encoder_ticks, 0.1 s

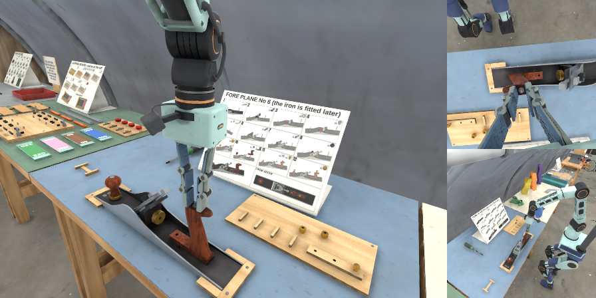R joints -44 19 -18 109 8 53 12, 421 211 149, -1 0 -100, -17 99 0, 19. Torso joints 309. Base. Camera 136 -51 423, 75 53 -41, 59 -81 4
1552,2268,1839,3287,2136,2654,2183,19,309,0,0,2048

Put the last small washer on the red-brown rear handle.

1552,2263,1838,3283,2134,2663,2184,25,309,0,0,2048
